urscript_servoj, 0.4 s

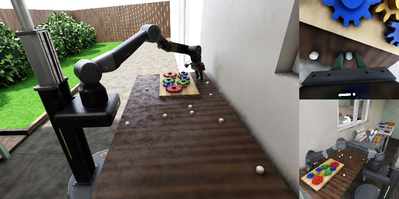R joints -38 78 29 -4 58 15, 740 425 15, 23 11 -97, -42 91 0, 38. Torso joints 462. Base. Camera 441 -816 490, -8 89 -46, 100 4 -8
servoj([-0.6550, 1.3649, 0.5124, -0.0638, 1.0112, 0.2543])
rq_move(167)
set_torso([0.462])
set_base([0.000, 0.000, 0.0000])

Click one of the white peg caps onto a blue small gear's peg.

rq_move(255)
set_base([0.000, 0.000, -0.0004])
